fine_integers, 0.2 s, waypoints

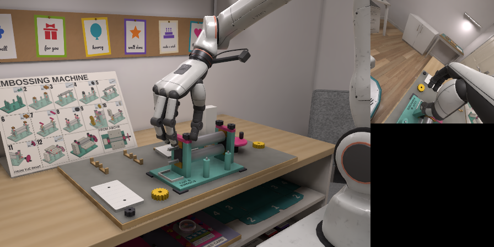R 476 129 158, 0 3 -100, -7 100 3, 49, tips 29 29 177, 33 99 178, 9 100 178, -14 57 94, -30 55 85. Base. Camera -160 634 415, 75 -61 -27, -63 -78 2
47569,12891,15774,1053,-31370,-426,4937,2880,2890,17717,3337,9931,17823,859,9983,17766,-1385,5714,9402,-3015,5524,8471,0,0,0

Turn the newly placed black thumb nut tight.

48355,13972,15849,1053,-31362,-445,4335,2531,3547,17624,3354,9906,17820,861,9976,17770,-1389,5719,9421,-2982,5526,8470,12,-3,-2
